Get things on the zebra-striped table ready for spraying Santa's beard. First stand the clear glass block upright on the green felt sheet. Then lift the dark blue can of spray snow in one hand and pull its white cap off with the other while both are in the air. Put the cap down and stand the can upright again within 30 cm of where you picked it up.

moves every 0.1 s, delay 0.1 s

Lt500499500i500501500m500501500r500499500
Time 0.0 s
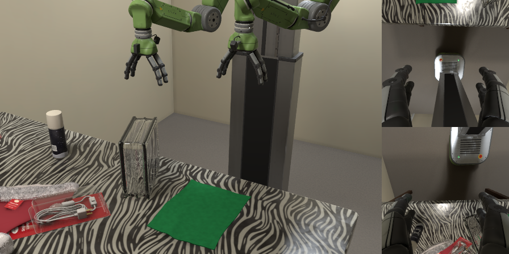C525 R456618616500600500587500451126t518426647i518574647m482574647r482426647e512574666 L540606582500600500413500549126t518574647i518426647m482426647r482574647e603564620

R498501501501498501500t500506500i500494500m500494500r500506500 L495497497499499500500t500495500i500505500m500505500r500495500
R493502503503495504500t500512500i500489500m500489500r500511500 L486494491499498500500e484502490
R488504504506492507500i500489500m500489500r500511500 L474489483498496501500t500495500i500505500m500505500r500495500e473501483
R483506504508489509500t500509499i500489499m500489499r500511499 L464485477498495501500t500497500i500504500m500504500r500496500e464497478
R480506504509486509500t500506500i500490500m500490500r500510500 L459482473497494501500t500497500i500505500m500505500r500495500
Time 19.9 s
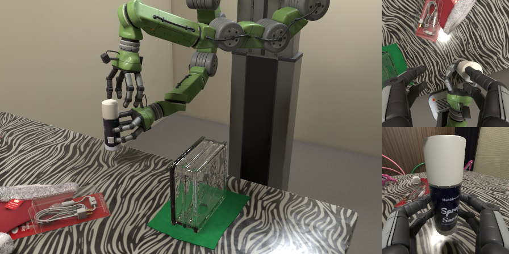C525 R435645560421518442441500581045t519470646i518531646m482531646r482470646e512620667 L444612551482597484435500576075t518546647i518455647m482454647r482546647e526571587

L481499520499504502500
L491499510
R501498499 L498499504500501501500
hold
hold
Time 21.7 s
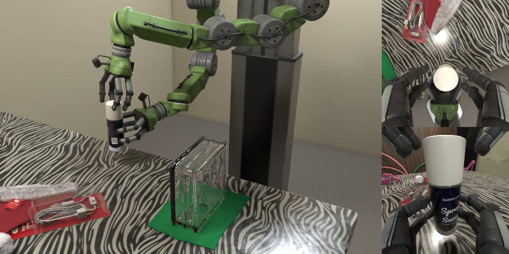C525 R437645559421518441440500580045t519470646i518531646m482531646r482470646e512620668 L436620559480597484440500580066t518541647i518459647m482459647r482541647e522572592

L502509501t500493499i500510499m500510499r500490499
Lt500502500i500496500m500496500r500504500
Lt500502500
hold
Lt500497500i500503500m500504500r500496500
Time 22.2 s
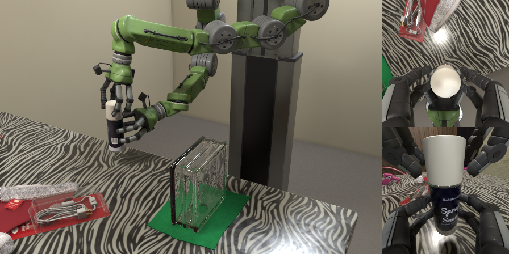C525 R437645559421518441440500580045t519470646i518531646m482531646r482470646e512620668 L437625559479597484440500580057t518537646i518464646m482464646r482536646e523575592

Lt500495500m500505500r500495500
hold
Lt500495500i500505500m500505500r500495500
Lt500495500i500505500m500505500r500495500
Lm500505500
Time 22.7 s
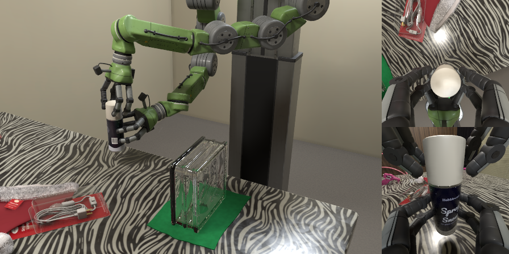C525 R437645559421518441440500580045t519470646i518531646m482531646r482470646e512620668 L437625559479597484440500580050t518533646i518467646m482467647r482533646e523575592

Lt500495500i500505500m500505500r500495500
Lt500495500i500504500m500505500r500495500
Li500504500m500505500
Lt500499500i500504500m500501500r500501500
Lt500494499i500509498m500509498r500491498
Lt500480493i500527490m500528489r500472489
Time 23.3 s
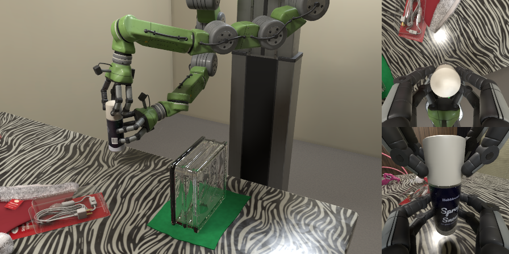C525 R437645559421518441440500580045t519470646i518531646m482531646r482470646e512620668 L437625559479597484440500580038t518527647i518473647m482473647r482528647e523575592

Lt500468485i500542478m500543477r500456477
Lt500466483i500545474m500546473r500453473
Lt500468484m500545474r500454475
L501495500
L501491500m500546474
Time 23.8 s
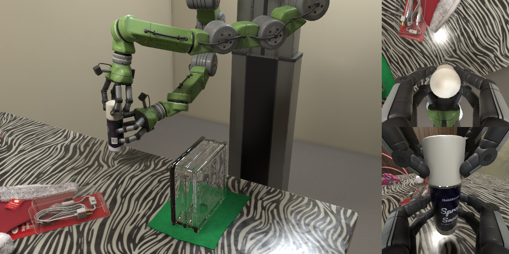C525 R437645559421518441440500580045t519470646i518531646m482531646r482470646e512620668 L437625559480597484440500580031t519523645i518475646m482475646r482525645e522575592

L501488500i500545475
Rt500532487i500452476 L501486501
L501480501
L503481501
L502480500
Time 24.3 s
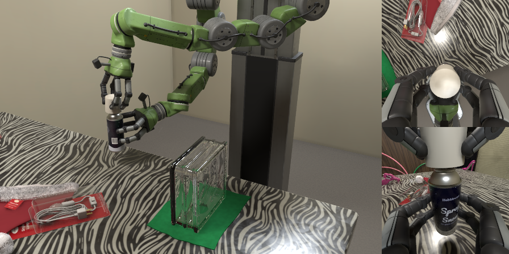C525 R437645559421518441440500580045t519470646i518531646m482531646r482470646e512620668 L436619559479597484440500580031t519522645i518475646m482475646r482525645e522572592

L502483501
L502489501
hold
hold
hold
R490499503499502500500 L511500494
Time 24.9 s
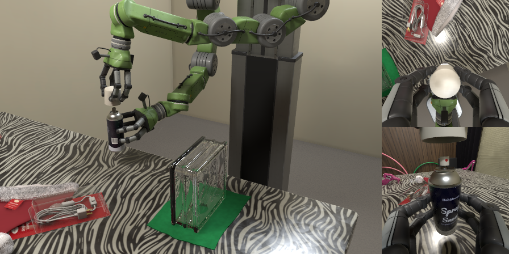C525 R437645559421518441440500580045t519470646i518531646m482531646r482470646e512620668 L436613559479597484440500580031t519522645i518475646m482475646r482525645e522569592

R477499507499504500500 L521502488
R464499511500507501500 L528506483
R456499514501509501500 L528509481
R450499515500510500500 L523520485
R448500516500510500500 L516531490
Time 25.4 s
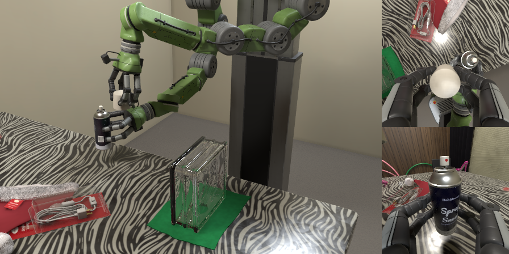C525 R423645563416517448447500585045t519470646i518531646m482531646r482470646e510621663 L446615553479596484440500580031t519522645i518475646m482475646r482525645e528576589

R447500517500511500500 L508543496
R447500517500511500500 L503550499t499470486i501545474m501546473r501455475
R449499515500510500500 L502555501
R454499514500509500500 L502555501
R464498511500508500500 L502556501
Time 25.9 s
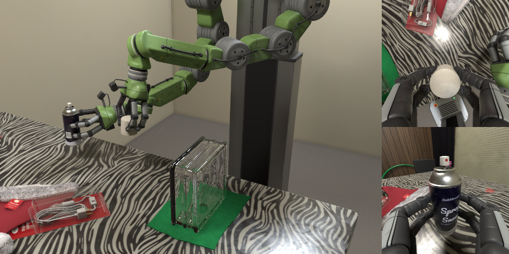C525 R395646572409517463463500593045t519470646i518531646m482531646r482470646e501621653 L449637550480597484440500580031t519522645i518475646m482476646r482525645e533589589

R476499508500506500500 L502553500
R488499505 L502546500
L502537501
L501524501
L501516501
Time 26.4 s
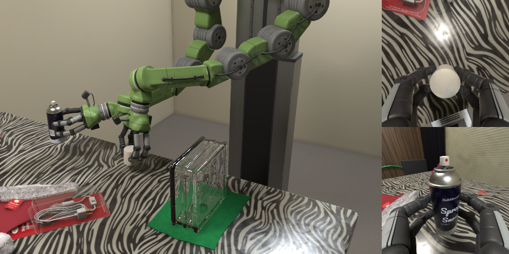C525 R383646575406517471470500596045t519470646i518531646m482531646r482470646e495620648 L449663550480597484440500580031t519522645i518475646m482476646r482525645e533596589

L501511500i501545474m501546473r501455475
L501509500i501545474m501546473r501455475
L502506501i501545474m501546473r501455475
Li501545474m501546473r501455475
Li501545474m501546473r501455475
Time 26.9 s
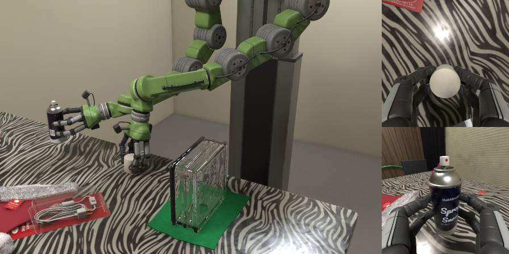C525 R383646575406517471470500596045t519470646i518531646m482531646r482470646e495620648 L449669550479597484440500580031t519523645i518475646m482475646r482525645e533597589

Li501545474m501546473r502455475
R501500500 Lt499477490i501536483m501537482r501464484
R501508500 L502501500t500492497i501514496m501514496r501487496
R501518500 L502500500t500501500i500500501m500499500r500500501
R501524500 L502499500t500501500i500499500r500501500
R501524500 L502499501t500501500i500499500m500498500r500501500
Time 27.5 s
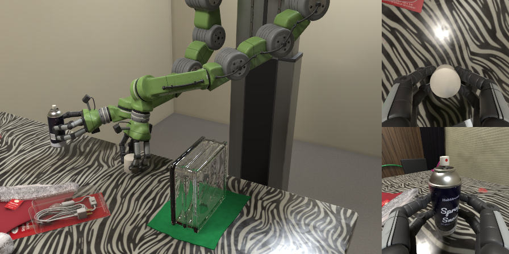C525 R383651575406517471471500596045t519470646i518531646m482531646r482470646e494621648 L449669550479597484440500580035t519525645i518474646m482474646r482526646e533597589

R502519500 Lt500501500i500499500m500498500r500501500
R502513501 Lt500505500i500495500m500494500r500505500
R502509501 Lt499513500i500488500m500487500r500513500
R502508501 L502497500t499515501i500485500m500486500r500515500
R501504500 L501489500t499511501i500490500m500491500r500510500
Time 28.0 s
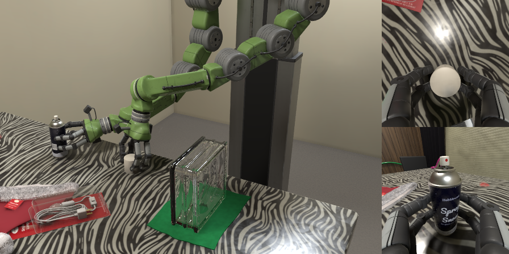C525 R383660575406517471471500596045t519470646i518531646m482531646r482470646e493625646 L449669550479597484440500580051t519534646i518466646m482465646r482534646e533597589

L501479501
L501465501t500501500
L501455500
L501450500
L501453500
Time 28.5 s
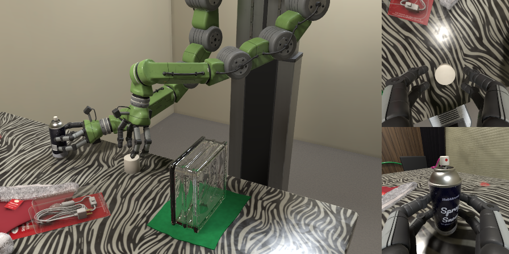C525 R383660575406517471470500596045t519470646i518531646m482531646r482470646e493625646 L449654550479596484440500580066t518541646i518459646m482459646r482541646e534596590

L501462500
R502501501 L501474500
L501486500
hold
hold
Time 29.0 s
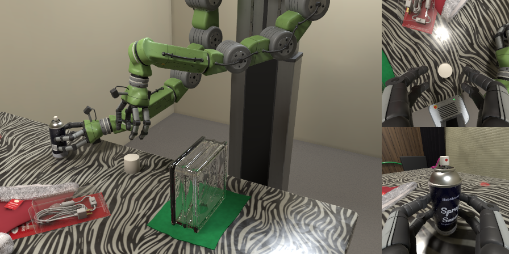C525 R383660575406517471470500596045t519470646i518531646m482531646r482470646e493625646 L449640550479597484440500580066t519541646i518459646m482459646r482541646e533591589

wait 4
L501499501
hold
hold
hold
Rt500517495i500473491m500473491r500526492
Rt500499500i500499500m500499500r500501500
Ri500501500m500501500r500499500
Rt500499500i500501500m500501500r500499500
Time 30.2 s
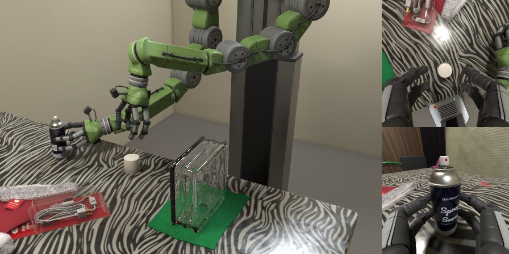C525 R383660575406517471470500596048t519468646i518532646m482532646r482468646e493625646 L449640550479597484440500580066t519541646i518459646m482459646r482541646e533590589

Rt500499500i500501500m500501500r500499500
Rt500498500i500502500m500502500r500498500
Rt500492500i500508500m500508500r500491500
Rt500486500i500513500m500513500r500486500
Rt500489500i500511500m500511500r500489500
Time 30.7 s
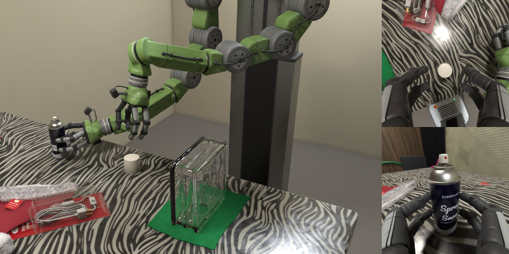C525 R383661575406517471470500596059t519463646i518537646m482537646r482463646e493625646 L449640550479597484440500580066t519541646i518459646m482459646r482541646e533590589

Rm500506500
Ri500502500r500498500
hold
R506497502
R514494505
R525491508
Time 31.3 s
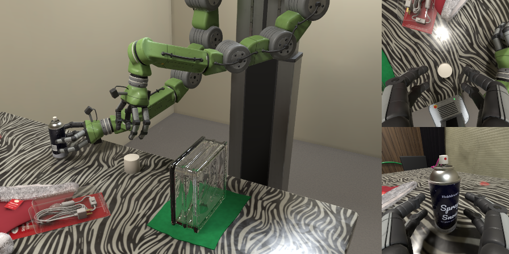C525 R384661576406517471470500596076t519454646i518546646m482546646r482454646e494625647 L449640550479597484440500580066t519541646i518459646m482459646r482541646e533590589

R535487511
R541485513
R541485513
R534488511
R525491508
